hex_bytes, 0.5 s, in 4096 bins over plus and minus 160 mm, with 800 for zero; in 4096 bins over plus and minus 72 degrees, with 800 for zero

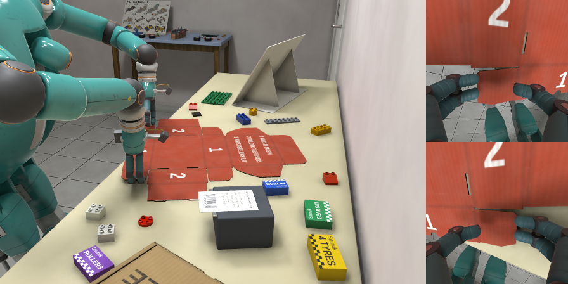R -188 479 897, -1 97 25, 7 25 -96, 46, tips 0 -31 130, 12 32 132, -12 32 132. L -211 477 1219, 2 96 -27, 7 -27 -96, 46, tips 0 31 130, 12 -32 132, -12 -32 132. Base. Camera 498, 0 40 92, 100 -1 0

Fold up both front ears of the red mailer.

7FC5F56817FB8017FEB7E8008008008007F37F58007EE7F67F5A0C68D8057FC80BB868008008008008227E88008127EF800800800
